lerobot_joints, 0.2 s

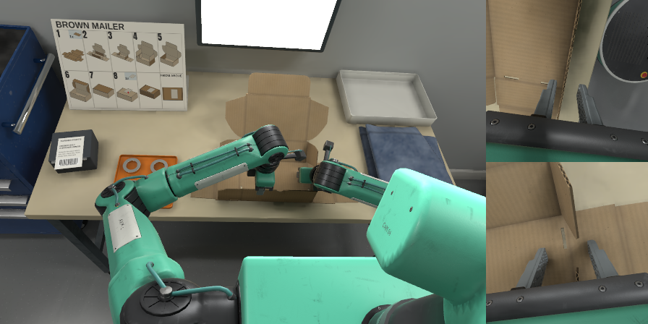R joints 44 32 -74 106 21 -79 72, 580 -113 820, 52 -2 -85, -2 -100 1, 58. L joints 50 25 -65 110 57 -105 -19, 489 67 906, 1 -1 -100, -100 1 -1, 30. Torso joints 700. Base. Camera 36 192 1733, 54 -8 -84, -2 -100 8
{"right_j1.pos": 44.1, "right_j2.pos": 32.3, "right_j3.pos": -74.1, "right_j4.pos": 105.8, "right_j5.pos": 20.5, "right_j6.pos": -79.3, "right_j7.pos": 72.2, "right_grip.pos": 53, "left_j1.pos": 49.7, "left_j2.pos": 25.5, "left_j3.pos": -65.1, "left_j4.pos": 110.0, "left_j5.pos": 56.6, "left_j6.pos": -104.7, "left_j7.pos": -18.9, "left_grip.pos": 27, "t1.pos": 700.4, "forward.pos": 0.0, "left.pos": 0.0, "turn_left.pos": 0.0}

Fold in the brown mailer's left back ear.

{"right_j1.pos": 43.4, "right_j2.pos": 32.3, "right_j3.pos": -74.6, "right_j4.pos": 105.5, "right_j5.pos": 18.7, "right_j6.pos": -78.4, "right_j7.pos": 73.0, "right_grip.pos": 53, "left_j1.pos": 49.6, "left_j2.pos": 26.6, "left_j3.pos": -64.3, "left_j4.pos": 110.3, "left_j5.pos": 57.7, "left_j6.pos": -103.8, "left_j7.pos": -18.0, "left_grip.pos": 0, "t1.pos": 700.5, "forward.pos": 0.0, "left.pos": 0.0, "turn_left.pos": 0.0}
